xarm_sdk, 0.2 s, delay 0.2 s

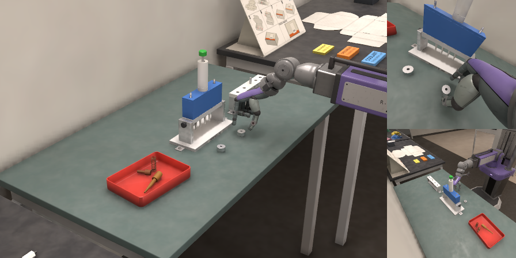R 665 159 42, -3 26 -96, 99 11 0, 23, tips 15 18 122, 15 77 123, 6 36 87, -8 31 78, -18 32 70. Base. Camera -222 1408 824, 58 -67 -47, -75 -66 0
arm.set_servo_cartesian([665.3, 158.7, 42.0, -179.8, -15.2, 96.2])
arm.set_gripper_position(214)
arm.move_thumb(14.9, 18.1, 121.9)
arm.move_index(15.2, 77.2, 123.2)
arm.move_middle(6.3, 36.0, 86.6)
arm.move_ring(-8.2, 31.3, 78.2)
arm.move_little(-18.1, 32.1, 70.2)
base.move(0.0, 0.0, 0.0)

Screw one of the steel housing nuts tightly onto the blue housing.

arm.set_servo_cartesian([663.9, 157.5, 17.2, -179.8, -14.7, 96.2])
arm.set_gripper_position(211)
arm.move_thumb(15.0, 17.8, 121.9)
arm.move_index(15.1, 77.4, 123.0)
arm.move_middle(6.2, 36.0, 86.7)
arm.move_ring(-8.2, 31.0, 77.1)
arm.move_little(-17.8, 32.1, 70.6)
base.move(0.1, -0.1, 0.0)
